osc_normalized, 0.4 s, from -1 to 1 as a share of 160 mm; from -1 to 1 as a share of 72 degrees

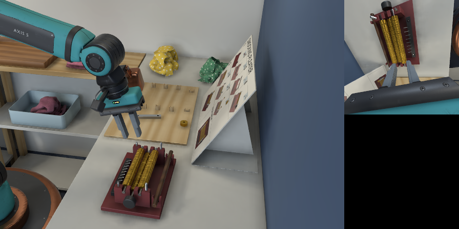R 617 50 133, 27 6 -96, -95 -17 -27, 26. Camera 984 -684 688, -28 81 -52, 94 34 2

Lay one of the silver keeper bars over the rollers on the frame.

[-0.249, 0.509, -0.032, 0.059, -0.059, 0.033, 0.52]
